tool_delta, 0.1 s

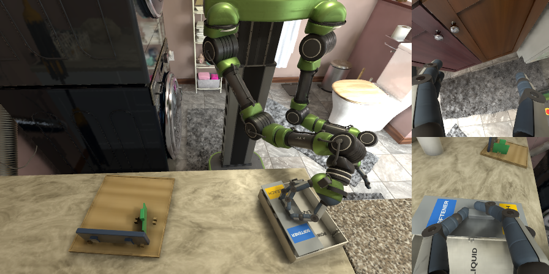R 246 558 274, -80 56 -19, -34 -17 92, 26, tips 0 -28 145, 12 -2 143, -12 32 147. L 714 862 543, 8 79 -61, -90 32 29, 126, tips 0 75 145, 12 -74 147, -12 -74 147. Camera 1643, 0 70 71, 100 0 0

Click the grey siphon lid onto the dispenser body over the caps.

R495498503499499501485t500510498i500500500m500484496 L500500500500500500500
